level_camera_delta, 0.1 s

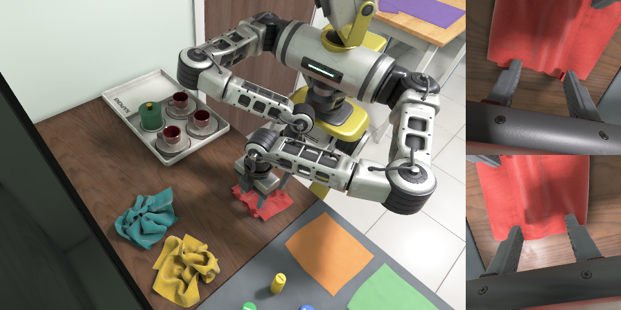R 152 703 514, -19 97 -17, -68 0 73, 52. L 89 705 452, 0 100 0, 68 0 -74, 52. Base. Camera 750, 4 76 65, 100 -5 0

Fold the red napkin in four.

R501501499500500500505 L501494487500495500500 B500500500
